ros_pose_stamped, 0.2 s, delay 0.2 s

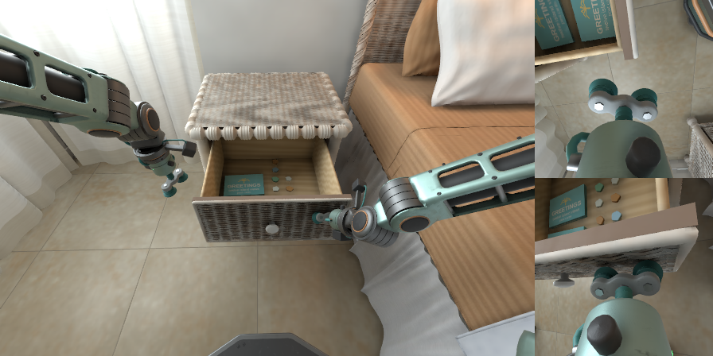R 500 -170 134, 63 27 -73, 16 -96 -21, 40. L 533 217 239, 4 -12 -99, -91 41 -9, 40. Camera 130 -2 678, 69 -2 -72, -3 -100 0
right_pose: {position: {x: 0.4997, y: -0.1697, z: 0.1345}, orientation: {x: -0.928, y: -0.041, z: -0.346, w: 0.129}}
right_gripper: {position: 0.0400}
left_pose: {position: {x: 0.5335, y: 0.2167, z: 0.2386}, orientation: {x: 0.541, y: -0.839, z: 0.063, w: 0.014}}
left_gripper: {position: 0.0400}

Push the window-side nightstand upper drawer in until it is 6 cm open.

right_pose: {position: {x: 0.5036, y: -0.1696, z: 0.1344}, orientation: {x: -0.928, y: -0.042, z: -0.346, w: 0.129}}
left_pose: {position: {x: 0.5335, y: 0.2166, z: 0.2386}, orientation: {x: 0.541, y: -0.839, z: 0.063, w: 0.014}}
